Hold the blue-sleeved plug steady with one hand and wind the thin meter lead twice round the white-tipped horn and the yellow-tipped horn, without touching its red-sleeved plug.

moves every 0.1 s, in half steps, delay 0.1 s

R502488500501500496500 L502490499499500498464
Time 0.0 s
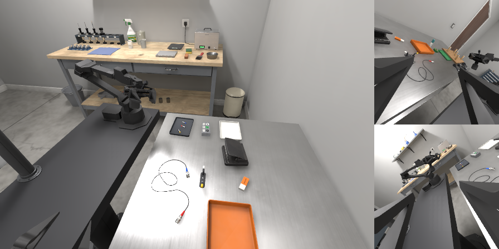C539 R437598293506508599594534491066 L457600416552508415424460449066

L505494487510506492500
L514498470529514483500
L524504444556528466500
L534508420582540452500
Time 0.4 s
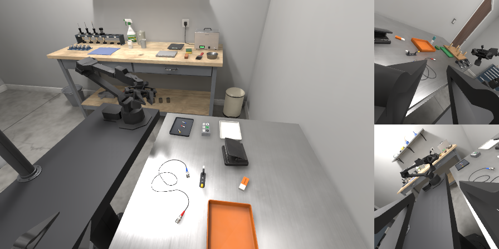C539 R437598293506508599594534491066 L458602414550514414420468449030

L544514406597550440500
L549518401602558431500
L556520401599562424500
L558520401596566421500
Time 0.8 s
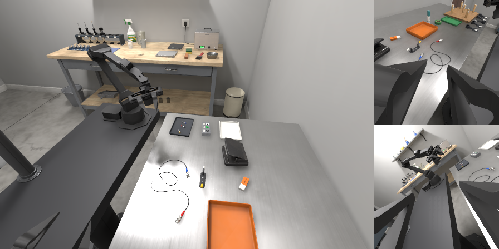C539 R437598293506508599594534491066 L464607400535546419406517469030

L558522399591572417500
L557522397587578416500
L556524401581582415500
L555524404577586414500
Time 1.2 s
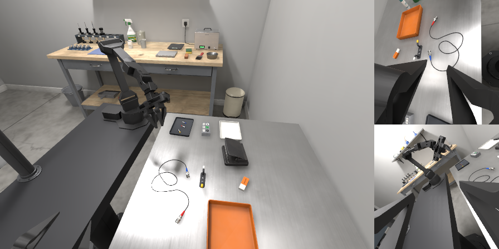C539 R437598293506508599594534491066 L472613385531571437421556525030

L553524404571588415500
L551524401566590416500
L550528399564592417500
L550534399560596416500
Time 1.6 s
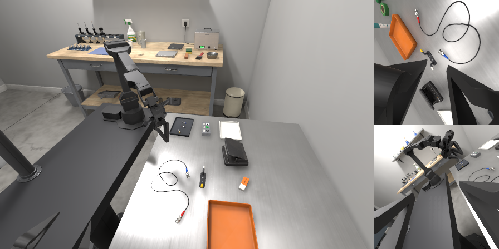C539 R437598293506508599594534491066 L481620371537580452475558578030

L551544395555594419500
L550556389550590424500
L550564389541578434500
L547566394530566446500
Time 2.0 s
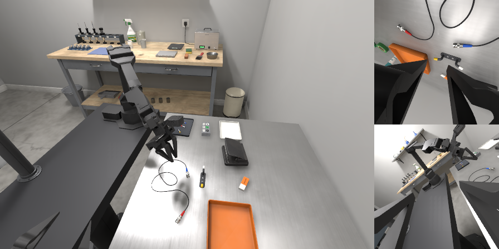C539 R437598293506508599594534491066 L489631357547577458539525589030

L542558407520552460500
L533542424514538470500
L522522444507526479500
L514500462
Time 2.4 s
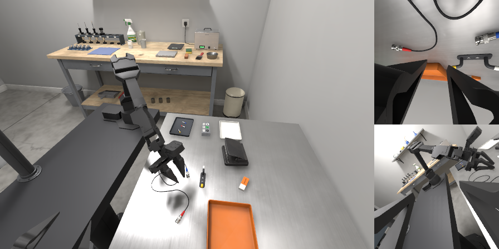C539 R437598293506508599594534491066 L495644345550574456565502576030

hold
hold
hold
L502488482
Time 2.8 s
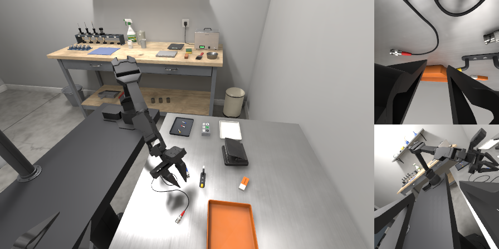C539 R437598293506508599594534491066 L496646343551574455567499574030

L507510481
L509530482
L509542482
L508542485
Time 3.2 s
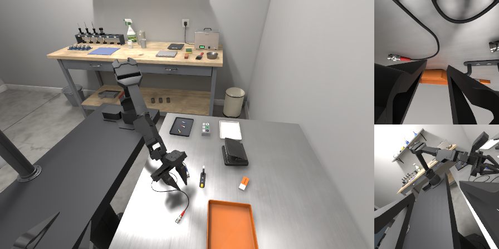C539 R437598293506508599594534491066 L496650342551573454568499574030

L507536489
L506524493
L505514495
hold
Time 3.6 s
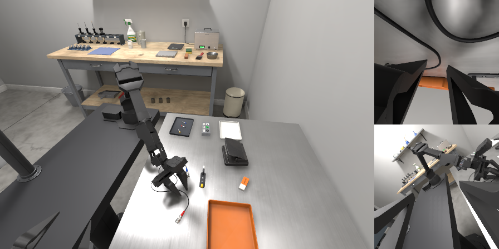C539 R437598293506508599594534491066 L497656340551572453568499573029

L502512499500500500500
L502512500
hold
hold
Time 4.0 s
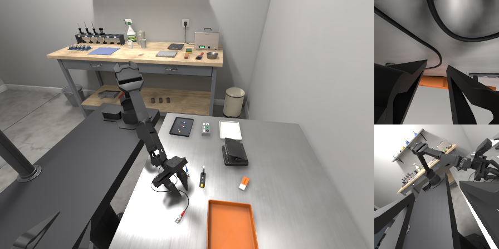C539 R437598293506508599594534491066 L497656340552571452568499573030

L501500502
L501490502
L501488502
L501488502500500500470
hold
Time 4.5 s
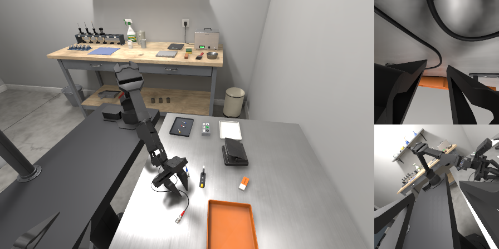C539 R437598293506508599594534491066 L497655340551572452568499573030

hold
hold
L509486504500496500500
L509476504498490510500
